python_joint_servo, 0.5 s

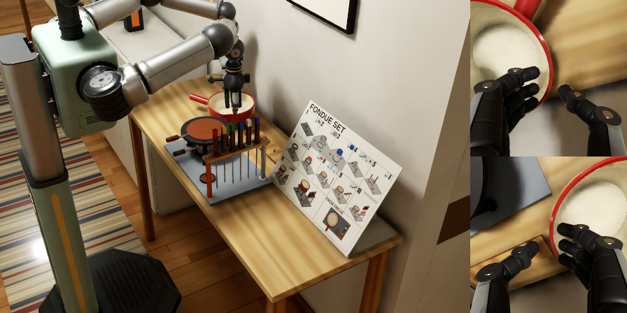R joints 105 0 -117 72 -68 22 94, 591 13 111, 1 1 -100, 37 93 1, 24, tips 0 -22 145, 23 20 146, 0 20 147, -23 19 146. L joints 103 17 -120 63 -72 23 24, 662 182 109, 0 0 -100, 38 93 0, 24, tips 0 21 144, 23 -20 146, 0 -20 146, -23 -20 146. Torso joints 721. Base. Camera -234 -1506 1135, 39 71 -59, 88 -48 -1
right.servo_j([1.838, 0.005, -2.039, 1.251, -1.191, 0.390, 1.646])
right.gripper.move(0.024)
right.move_thumb(0.000, -0.022, 0.145)
right.move_index(0.023, 0.020, 0.146)
right.move_middle(0.000, 0.020, 0.147)
right.move_ring(-0.023, 0.019, 0.146)
left.servo_j([1.803, 0.298, -2.091, 1.099, -1.257, 0.400, 0.423])
left.gripper.move(0.024)
left.move_thumb(0.000, 0.021, 0.144)
left.move_index(0.023, -0.020, 0.146)
left.move_middle(0.000, -0.020, 0.146)
left.move_ring(-0.023, -0.020, 0.146)
torso.move(0.721)
base.move(0.000, 0.000, 0.000)

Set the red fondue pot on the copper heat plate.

right.servo_j([1.782, -0.025, -2.058, 1.200, -1.175, 0.367, 1.651])
right.gripper.move(0.025)
right.move_index(0.023, 0.020, 0.147)
right.move_middle(0.000, 0.021, 0.146)
right.move_ring(-0.023, 0.020, 0.146)
left.servo_j([1.752, 0.278, -2.110, 1.060, -1.227, 0.383, 0.398])
left.move_middle(0.000, -0.019, 0.147)
